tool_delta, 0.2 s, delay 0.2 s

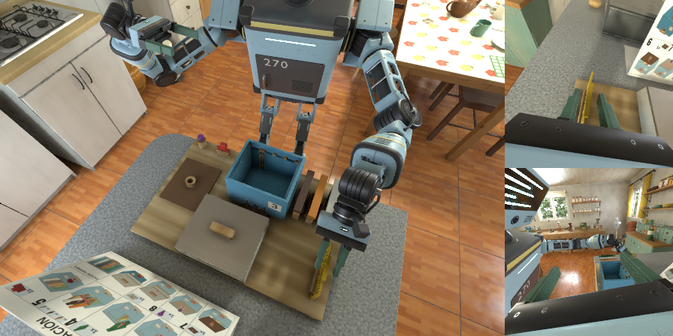R -194 364 641, 92 7 -39, -38 -16 -91, 110. L 166 622 124, -31 64 -70, -92 0 40, 32. Base. Camera 743, -2 84 55, 100 2 0

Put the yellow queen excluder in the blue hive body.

R500500500 L501500499500501500471
